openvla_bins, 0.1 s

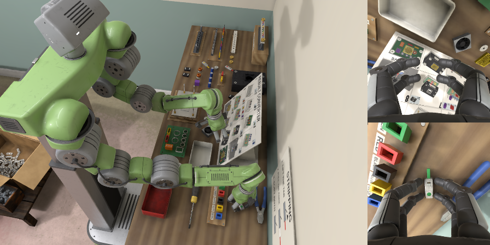R 241 347 1182, 0 63 78, 93 -29 23, 22, tips 18 -19 146, 18 19 147, -18 19 147, -18 -19 147. L 164 55 1277, 23 58 78, -25 -74 62, 31, tips 18 24 131, 18 -24 131, -18 -24 131, -18 24 130. Base. Camera 1990, 0 -63 -78

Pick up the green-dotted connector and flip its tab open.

128 128 128 128 128 128 29 128 128 128 128 128 128 128 128 128 128 128 128 128 128 128 128 128 128 64 128 128 128 128 128 128 128 128 128 128 128 128 128 128 128
